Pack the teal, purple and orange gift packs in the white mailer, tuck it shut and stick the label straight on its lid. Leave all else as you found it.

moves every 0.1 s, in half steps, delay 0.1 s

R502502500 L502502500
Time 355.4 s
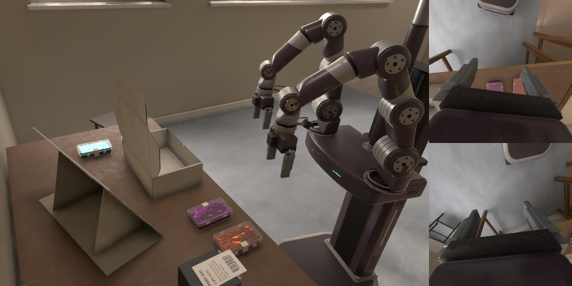C530 R555651550501600500528500404094e606548548 L556645458501600500528499404094e616553457

R502498500 L502498500
R502488499e502488500 L502488499e502486500
R502476499e502474500 L502476499e502474500
R502466500e500462500 L502466500e500464500
R502458500e504458499 L502458500e502458500
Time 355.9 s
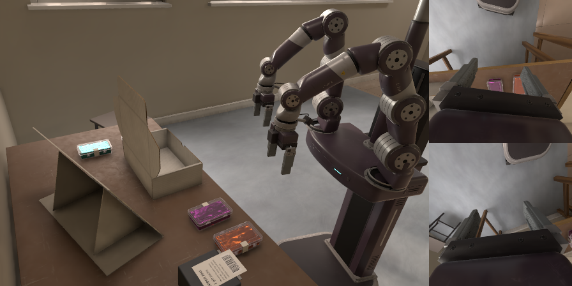C530 R555647550501600500528500404094e607545548 L556641458501600500528499404094e616551457

R502448500e510456500 L502448500e506454499
R502454499e508458500 L502454499e504458499
R502460499e502458500 L502460499e502458500
R502462500e500458500 L502462500e500458500
R502460500e502458500 L502460500e502456500
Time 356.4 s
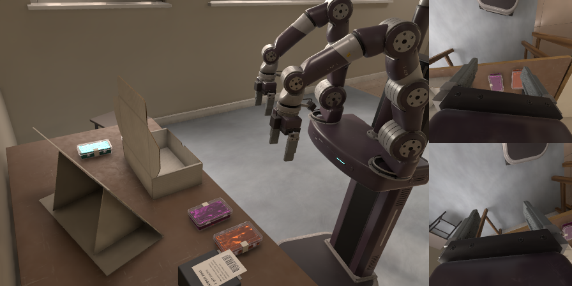C530 R555636550501600500528500404094e608534548 L556629458501600500528499404094e617539457

R502460500e502460500 L502460500e502458500
R502462499e500458500 L502462499e500460500
R502462499e500458500 L502464499e500460500
R502462500e500458500 L502462500e500458500
R502458500e502458500 L502458500e502456500
